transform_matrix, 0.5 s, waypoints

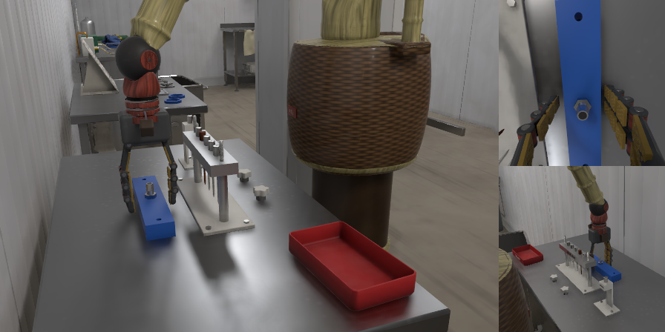R 629 289 30, 0 0 -100, 100 3 0, 70. Camera 689 1180 389, -28 -91 -32, -96 30 -2
matrix: -0.026 1.000 -0.003 0.629 1.000 0.026 0.000 0.289 0.000 -0.003 -1.000 0.030; gripper: 0.070

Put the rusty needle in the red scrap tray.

matrix: -0.026 1.000 0.001 0.622 1.000 0.026 0.001 0.287 0.001 0.001 -1.000 0.137; gripper: 0.030
